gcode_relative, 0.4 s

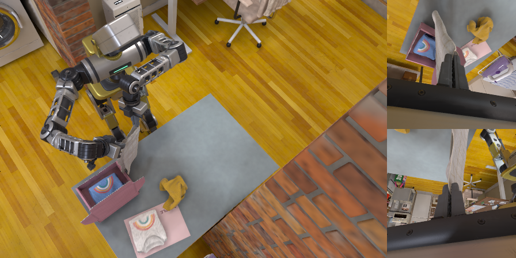R 480 -196 370, -11 58 -81, -87 -45 -20, 3. L 429 -96 380, 29 -13 -95, 87 45 20, 2. Base. Camera 971 -295 1546, -30 30 -90, 57 82 8

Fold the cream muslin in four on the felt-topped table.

T1 G91 G1 X0.0 Y0.0 Z0.0 A0.0 B0.0 C0.0 S2.0
T2 G91 G1 X0.0 Y0.0 Z0.0 A0.0 B0.0 C0.0 S4.1
